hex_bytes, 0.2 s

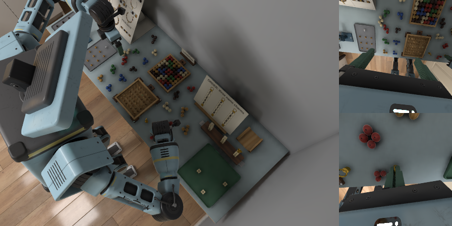R -69 1286 303, 0 100 -1, 77 0 -64, 4. L -277 1018 685, 0 100 0, 58 0 -82, 110. Base. Camera 1310, -3 94 33, 100 3 0

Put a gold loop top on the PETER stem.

8057FE7AD800800800FEC800800800800800800000800800800
